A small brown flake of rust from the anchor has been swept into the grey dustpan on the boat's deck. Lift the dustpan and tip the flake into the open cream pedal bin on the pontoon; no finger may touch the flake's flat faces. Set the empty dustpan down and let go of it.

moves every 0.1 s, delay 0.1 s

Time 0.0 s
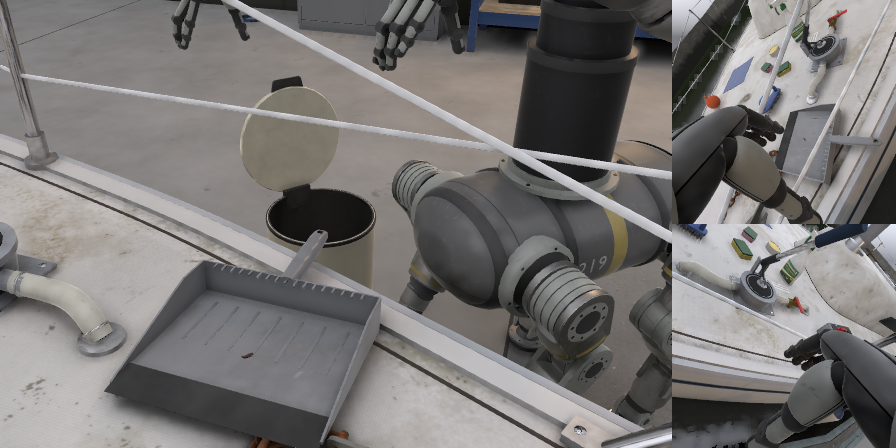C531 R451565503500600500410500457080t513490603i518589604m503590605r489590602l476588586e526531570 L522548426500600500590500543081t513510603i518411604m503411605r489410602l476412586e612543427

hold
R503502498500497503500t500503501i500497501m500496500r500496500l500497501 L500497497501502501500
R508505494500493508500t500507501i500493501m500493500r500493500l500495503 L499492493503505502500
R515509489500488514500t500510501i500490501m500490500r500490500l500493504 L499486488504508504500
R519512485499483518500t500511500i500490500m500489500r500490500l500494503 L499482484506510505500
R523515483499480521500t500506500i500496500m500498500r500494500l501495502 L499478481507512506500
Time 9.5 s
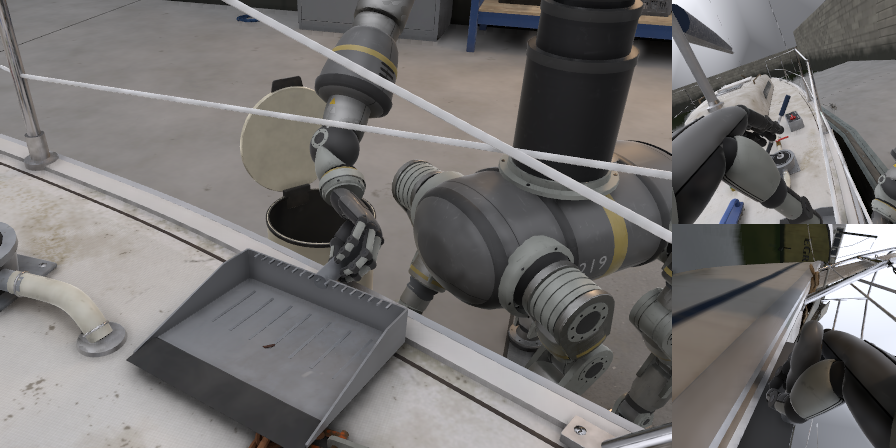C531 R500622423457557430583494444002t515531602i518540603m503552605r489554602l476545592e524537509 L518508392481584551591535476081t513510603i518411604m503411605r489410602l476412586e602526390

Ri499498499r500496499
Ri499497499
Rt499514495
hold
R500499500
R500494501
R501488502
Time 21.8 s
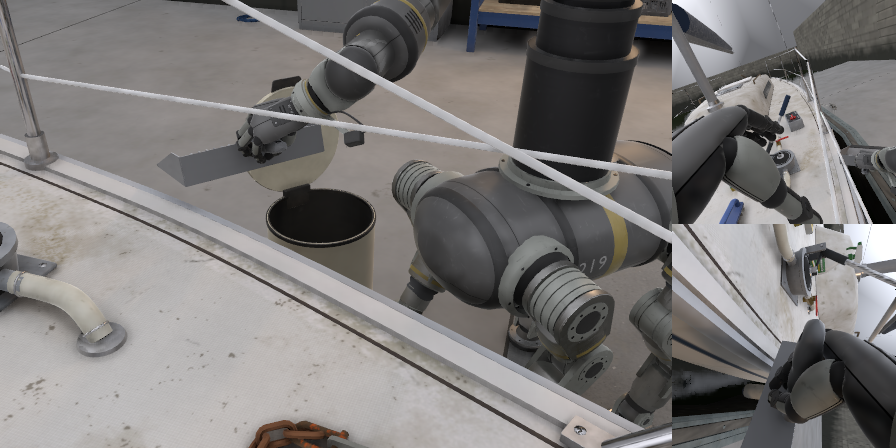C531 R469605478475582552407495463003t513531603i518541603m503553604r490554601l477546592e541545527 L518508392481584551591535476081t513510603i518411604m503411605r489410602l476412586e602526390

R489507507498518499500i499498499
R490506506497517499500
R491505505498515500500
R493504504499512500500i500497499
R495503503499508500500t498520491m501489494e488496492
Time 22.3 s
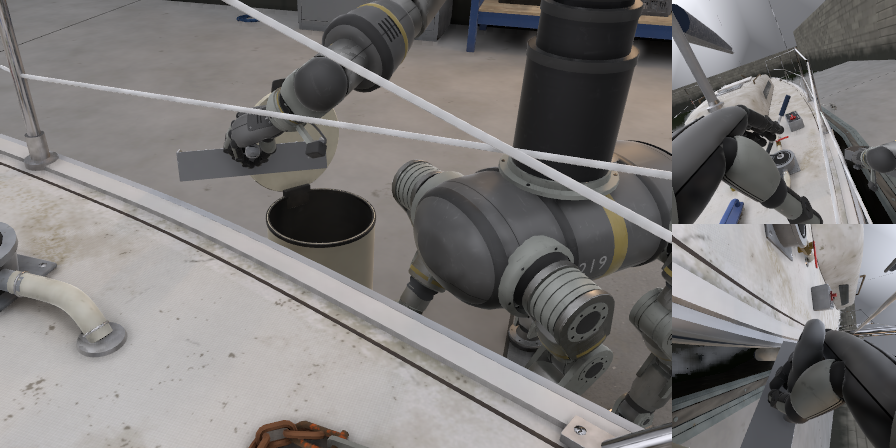C531 R464609482492585552400495493003t513531603i517541603m503553604r489554601l477546592e537543518 L518508392481584551591535476081t513510603i518411604m503411605r489410602l476412586e602526390

R498502502500504500500e490497497
Re495499498
R500499500502500499500
R500499500
hold
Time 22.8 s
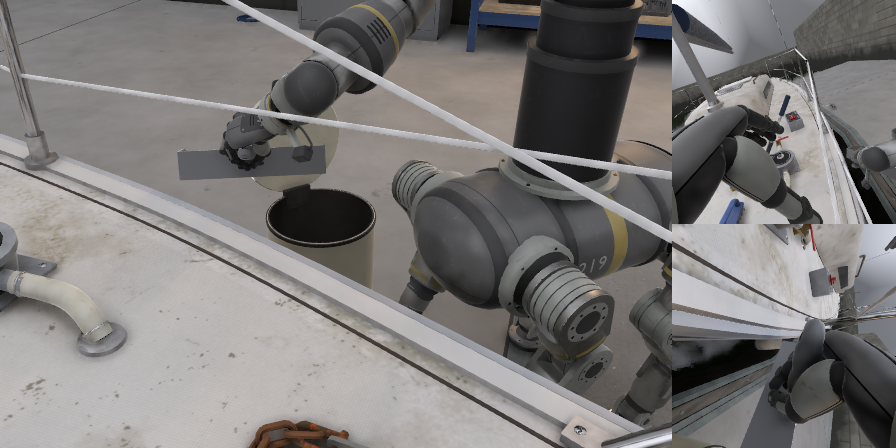C531 R463610482496585552400496499003t513531603i518541604m503553604r489554601l477546592e535542517 L518508392481584551591535476081t513510603i518411604m503411605r489410602l476412586e602526390

hold
R500498503499500500500
R500496506497500500500
R499495509496500500500
R499494508495500500500e501504519
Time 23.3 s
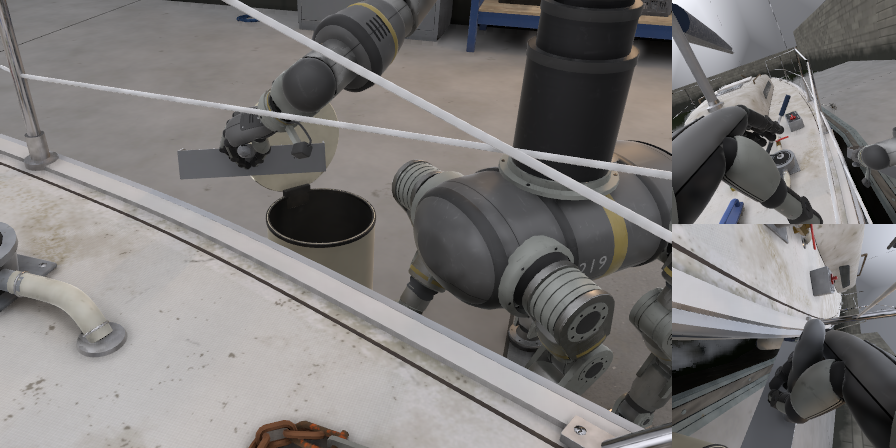C531 R463609484496587549400496499003t513531603i518541604m503553604r489554601l477546592e536543521 L518508392481584551591535476081t513510603i518411604m503411605r489410602l476412586e602526390

R500495509495500500500e499503521
R500495509495500500500e500502521
R499493509495500500500e500500520
R500494511494500500500e500500521
R499494511494500500500e500499522
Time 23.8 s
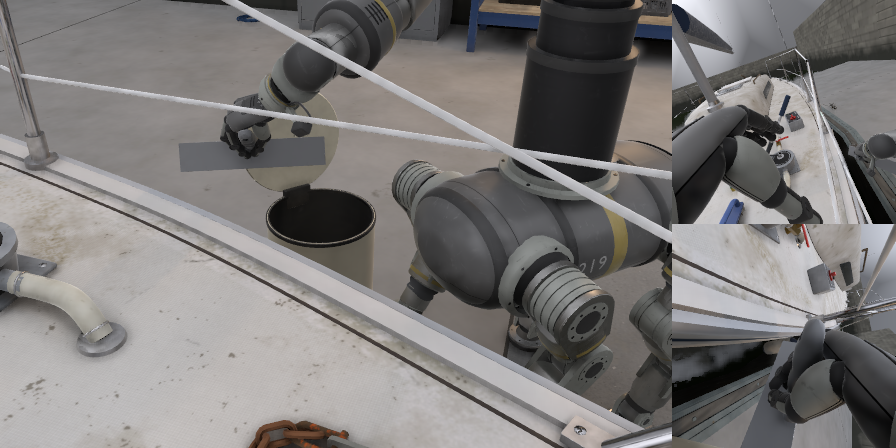C531 R463606488496592540400496499003t513531603i518541604m503553604r489554601l477546592e536544533 L518508392481584551591535476081t513510603i518411604m503411605r489410602l476412586e602526390

R500494512494500499500t498520492m501488494r501493497e500499522
R500492514493500499500e502499524
R499491518491500500500
R499489526488500500500i499498499
R499487534485500499500r501494497
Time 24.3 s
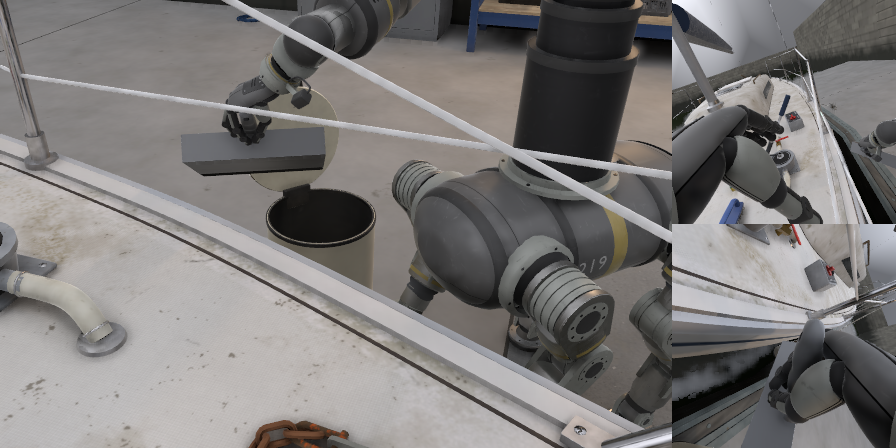C531 R463603496497597524400497500003t513531603i518541604m504553604r490554601l477546592e539543547 L518508392481584551591535476081t513510603i518411604m503411605r489410602l476412586e602526390

R499486542483500499500
R498486547482500499500
R498486550482500499500e510475558
R498486550482500500500i500496499r500495498e507469557
R498487550482500500500
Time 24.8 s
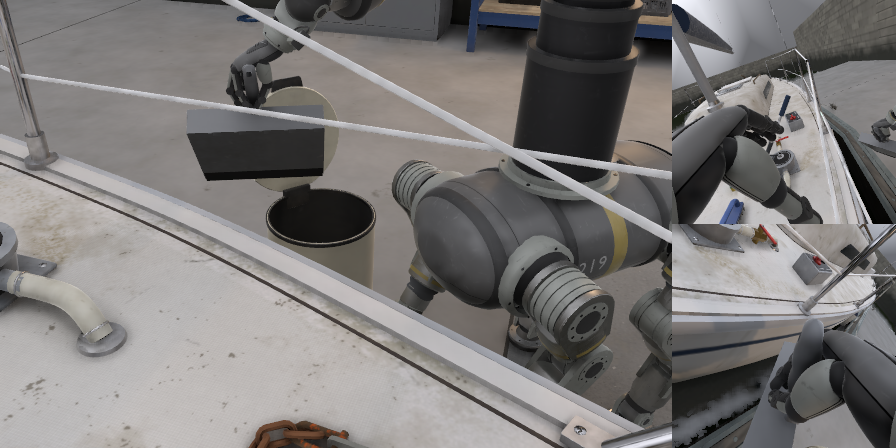C531 R462596518499600491400499500003t512531603i517542604m504553604r491554600l477546592e545532577 L518508392481584551591535476081t513510603i518411604m503411605r489410602l476412586e602526390

R499489550482500499500
R499490546483500499500i500496498
R498491542484500499500t500519492
R498494536485500499500l502499499
R498496532486501500500i500498499l503499499
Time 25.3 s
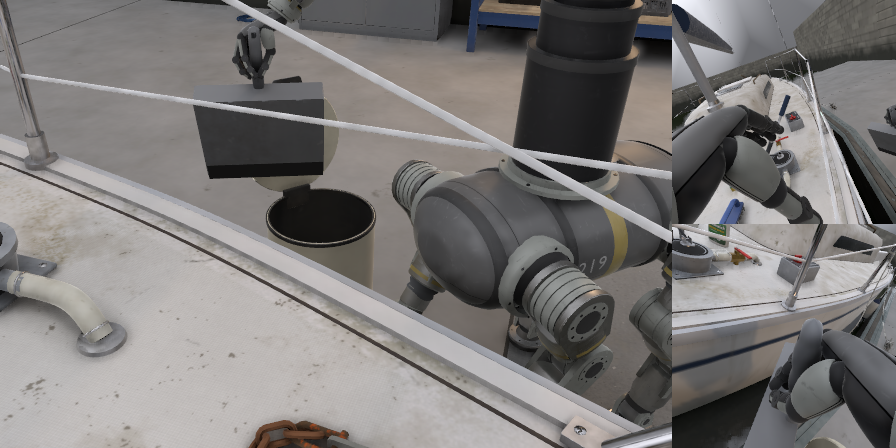C531 R461590542500592461400500500002t512532603i518541603m504552604r490554600l475546592e542511598 L518508392481584551591535476081t513510603i518411604m503411605r489410602l476412586e602526390

R499498526489501500500l504499499
R499498520491500500500l505499500
R499499515493500500500l506499500
R499499513494500500500l507499500
R500500513494500499500
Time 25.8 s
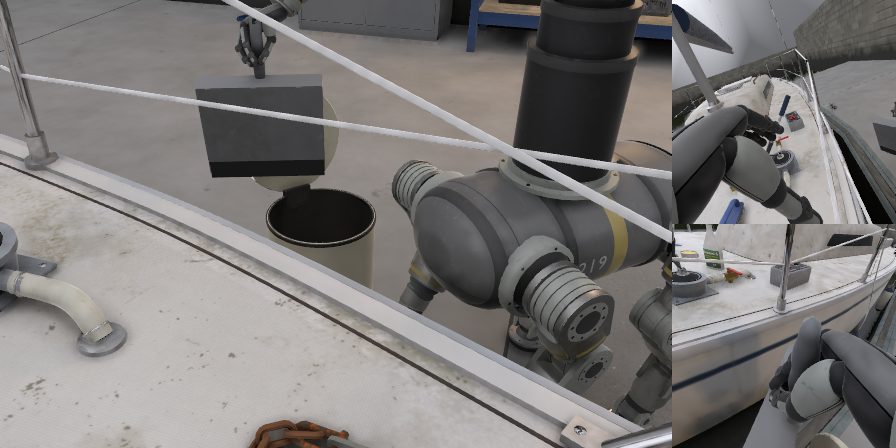C531 R461589553500583445400500501001t512532603i518541604m504550603r490554600l474546592e531497604 L518508392481584551591535476081t513510603i518411604m503411605r489410602l476412586e602526390

R499500516494500499500l508500499
R499502518493500500500l509500499
R500502519492500500500t500518492
R500502518492500500500
R500502515493500500500
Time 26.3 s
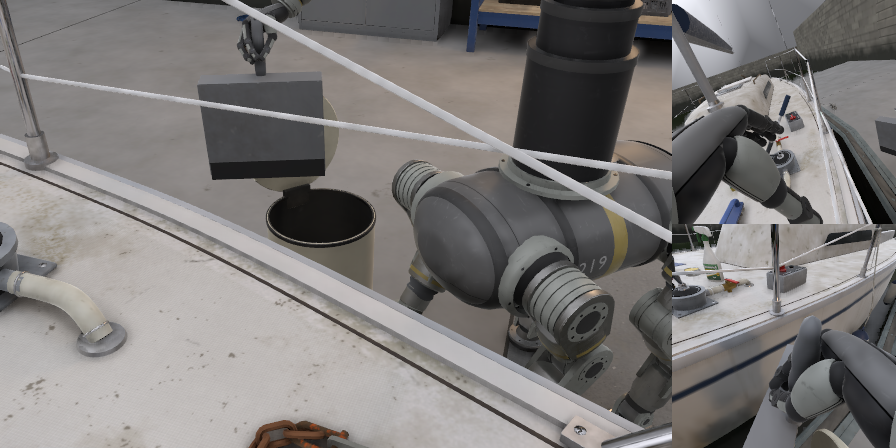C531 R461590561500575434400501501001t513532602i518542604m505551604r490554600l475546592e523493603 L518508392481584551591535476081t513510603i518411604m503411605r489410602l476412586e602526390

R500501508
Rt500517493i499496499l509499499
hold
hold
R504498495503496500500
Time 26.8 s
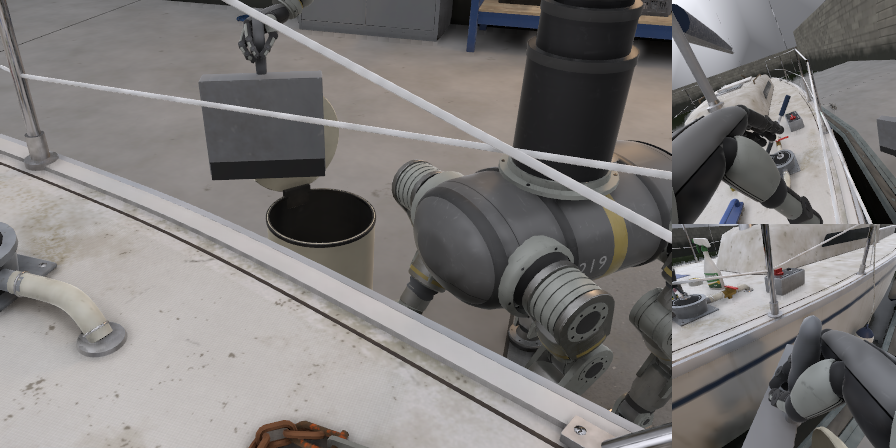C531 R460590564500572431400501501002t513532603i518543604m505551604r490554600l476546591e523494603 L518508392481584551591535476081t513510603i518411604m503411605r489410602l476412586e602526390

R507496490506492500500i499494497r500496499l509500499
R510493486508490501500
R511492484509489501500
R513492482511487502500
R513492480512485503500
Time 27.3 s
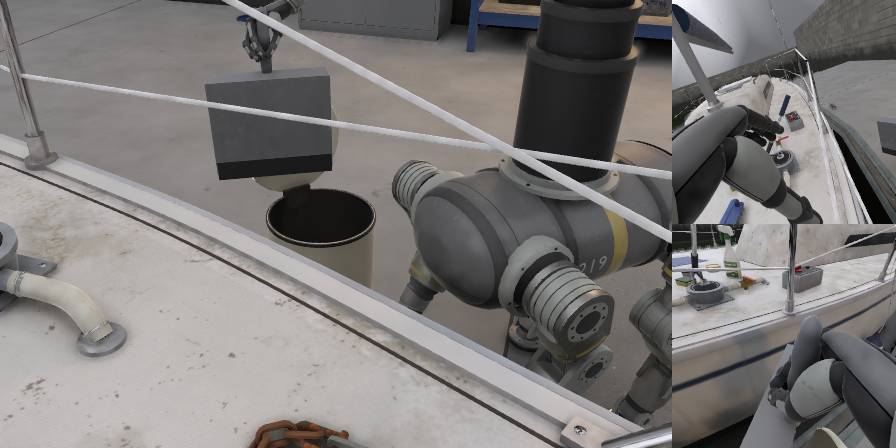C531 R465588558509581442401501485002t514532603i517542604m505551604r490554600l477545591e521487605 L518508392481584551591535476081t513510603i518411604m503411605r489410602l476412586e602526390

R514491478511485504500i500495498l509501499
R514491478511485504500
R515492478512485505500
R514491478511485506500t498518492i500496498l508503500
R514492478510485506500
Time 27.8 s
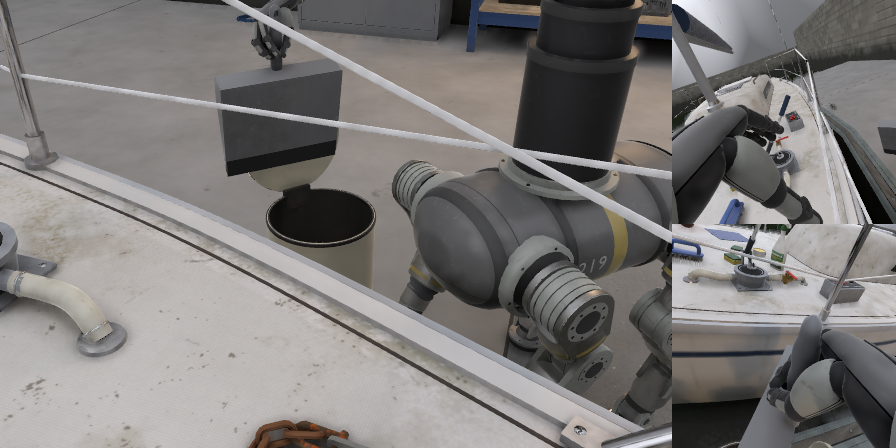C531 R473584547515592464409499459002t515532603i518542604m505552604r490553600l478544590e522484606 L518508392481584551591535476081t513510603i518411604m503411605r489410602l476412586e602526390

R513492477510485507500
R514493476510485508500
R514493476510485508500
R513493476509485508500
R513494475509484509500t497518492i499497499m499488493
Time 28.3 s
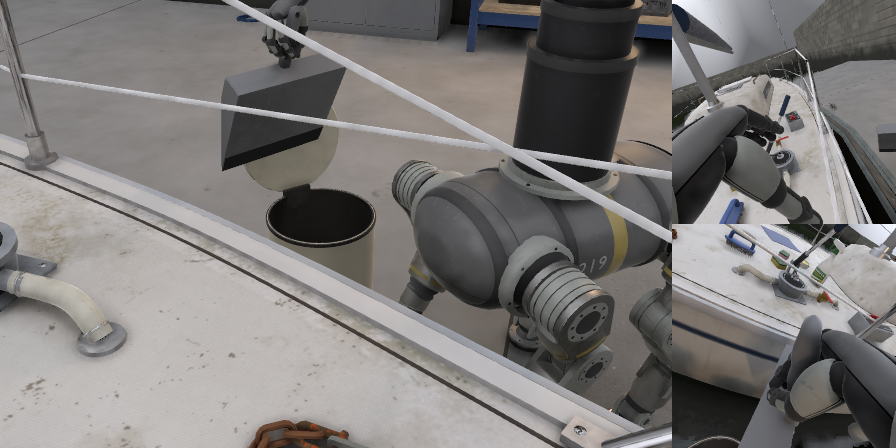C531 R480581536509599486424498435002t515532603i518542603m505552604r490553600l478545590e526487606 L518508392481584551591535476081t513510603i518411604m503411605r489410602l476412586e602526390

R514495474508484509500
R514495473508485510500
R513495473507485511500
R514496471506485511500t497518492m500489494
R514498470506484510500
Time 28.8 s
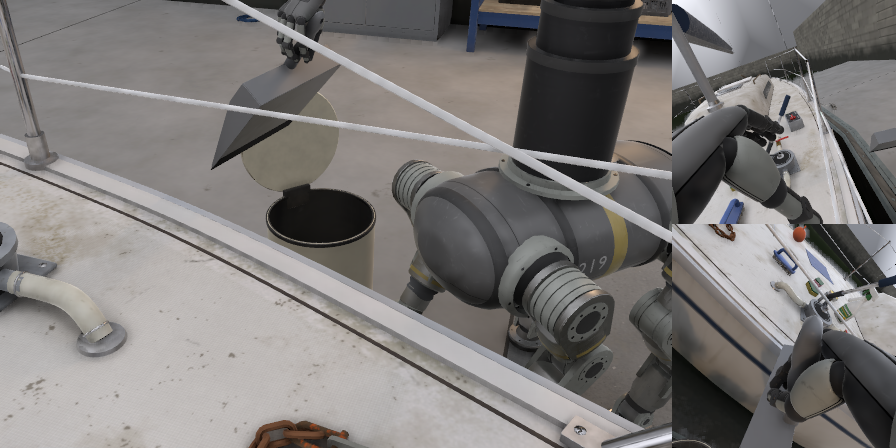C531 R487579522493600500446496416003t514532603i517542604m503552604r490554600l478545591e528496603 L518508392481584551591535476081t513510603i518411604m503411605r489410602l476412586e602526390

R514499468505484511500
R514501465504484511500
R515504462504484511500m502490495
R515507458503484511500
R516510455502484511500
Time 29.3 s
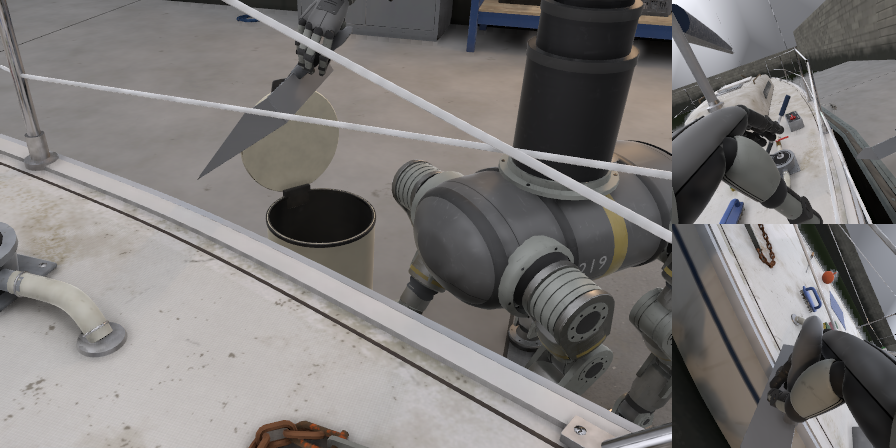C531 R494580504473596503474496404003t514532603i517542604m503552604r490554600l478545591e529512594 L518508392481584551591535476081t513510603i518411604m503411605r489410602l476412586e602526390

R515512454501484511500
R514514454501484512500t497518493m501488495l507501500
R513515455500484512500
R513516457500484512500
R511517459499484512500
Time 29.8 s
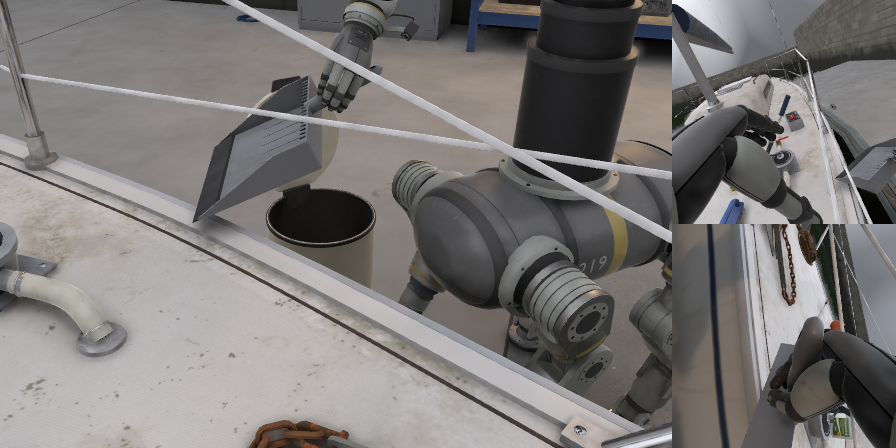C531 R501587479455589494504495400003t513531603i517542604m504552604r490554600l479546591e530528577 L518508392481584551591535476081t513510603i518411604m503411605r489410602l476412586e602526390

R511518459498484512500
R510519460497484511500
R509520461497484511500
R508520462496484512500
R508520463495484512500
